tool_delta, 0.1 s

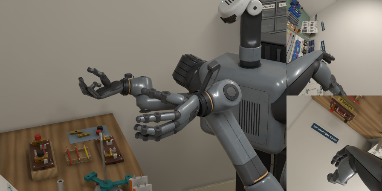R -251 648 1629, -66 -74 -13, -69 67 -29, 31, tips 17 20 124, 25 67 125, 6 68 125, -13 40 67. L -28 480 997, -98 -17 7, 11 -23 97, 96, tips 17 13 122, 29 -106 123, 6 -107 125, -18 -107 121. Base. Camera 1819, -3 41 91, 100 6 0

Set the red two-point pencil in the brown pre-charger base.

R523520485500533533486t500511500i500495500m500494500r500500500 L500500500 B500500500
